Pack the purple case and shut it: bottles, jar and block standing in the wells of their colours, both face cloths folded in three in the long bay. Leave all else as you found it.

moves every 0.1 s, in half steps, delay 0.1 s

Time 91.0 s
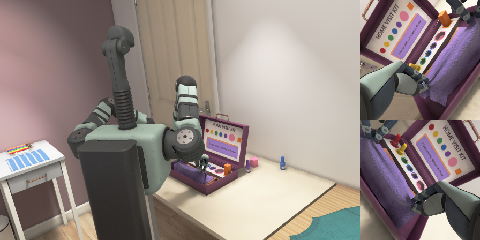C518 R509680592500600500568500574001t511528605i521541605m505544606r491536547e500567561 L482681629500600499411500454000t514471605i521458605m505461605r491464547e406589598

R538524525 L535524528
R535524524 L532524525
R530520520 L526520521
R518512511 L515510512
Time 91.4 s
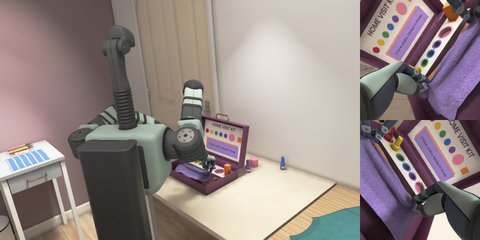C518 R517686598500600500568500574001t511528605i521541605m505544606r491536547e506572563 L490686635500600499411500454000t514471605i521458605m505461605r491464547e415597598

L503502503
hold
hold
hold
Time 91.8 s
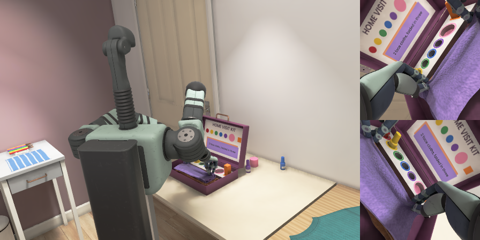C518 R519688600500600500568500574001t511528605i521541605m505544606r491536547e508574563 L492688636500600499411500454000t514471605i521458605m505461605r491464547e417600597

Li492517491
Rt504525490i497493497m500492494r500500502 Lt502476490i496508496m500504496r500501502
Rt502503498i500510501m500509499r500498505 Lt500499497i500492500m501486500r500501504
Rt501486500i500522501m500520500r500499505 Lt499516500i499480501m500475501r500502507
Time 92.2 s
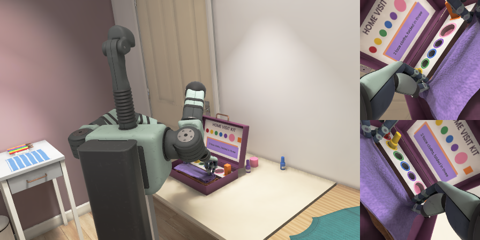C518 R519688600500600500568500574002t511528605i521541605m506544606r491536547e508574564 L492688637500600500411500454000t514470605i522458606m505460605r491464547e417600597

Rt501482500i499522500m499518500r500499505 Lt498520499i498478499m499477500
Rt500483500i499515499m499515500r500499504 Lt499518500m499485500r500501504
Rt500492500i499508499m500507500 Lt499507500i499492499
Rt500498500m500503500
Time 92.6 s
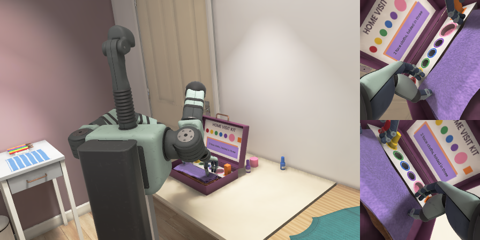C518 R519688600500600500567500574039t513513605i520564606m505566605r491534554e508574563 L492688637500600500411500454041t513488604i520435605m505434605r491466555e417600597

hold
Lm501500500
R499494498 L499494496
R499476498 L499476498
